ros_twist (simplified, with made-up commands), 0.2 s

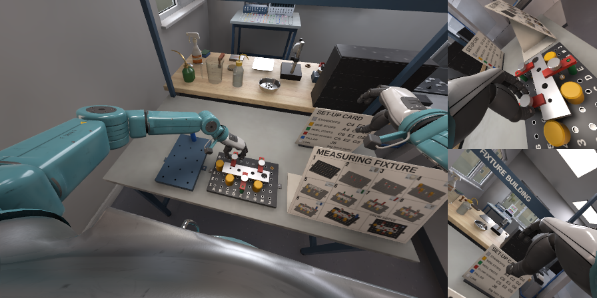R 501 -269 384, 56 0 -83, 83 0 56, 65, tips 15 6 125, 24 87 125, 7 87 126. L 472 65 99, 0 1 -100, -30 95 1, 31, tips 17 -24 124, 24 -70 125, 6 -70 125. Base. Head 14 53. Camera 96 18 660, 58 15 -80, 25 -97 0

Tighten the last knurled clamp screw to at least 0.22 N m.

right_twist: {linear: {x: 0.000, y: 0.000, z: 0.000}, angular: {x: 0.00, y: 0.00, z: 0.00}}
right_gripper: {position: 0.066}
right_thumb: {thumb_x: 0.000, thumb_y: 0.000, thumb_z: 0.000}
right_index: {index_x: 0.000, index_y: 0.000, index_z: 0.000}
right_middle: {middle_x: 0.000, middle_y: 0.000, middle_z: 0.000}
left_twist: {linear: {x: -0.006, y: -0.001, z: 0.000}, angular: {x: -0.03, y: 0.02, z: 1.25}}
left_gripper: {position: 0.033}
left_thumb: {thumb_x: -0.005, thumb_y: 0.001, thumb_z: -0.003}
left_index: {index_x: 0.000, index_y: 0.000, index_z: 0.000}
left_middle: {middle_x: 0.000, middle_y: 0.000, middle_z: 0.000}
cmd_vel: {linear: {x: 0.000, y: 0.000}, angular: {z: 0.00}}
head: {pan: 0.00, tilt: 0.00}
